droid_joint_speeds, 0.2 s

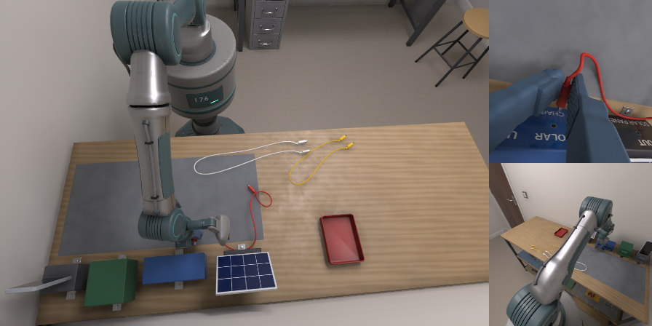R joints 19 57 75 13 51 -12, 666 -170 42, 1 18 -98, 25 95 17, 10. Torso joints 253. Base. Camera 815 -99 852, -37 17 -91, 33 94 4

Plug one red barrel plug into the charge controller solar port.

[0.00, 0.04, -0.07, -0.01, 0.03, 0.01, 0.94, 0.000, 0.000, 0.000, 0.00]
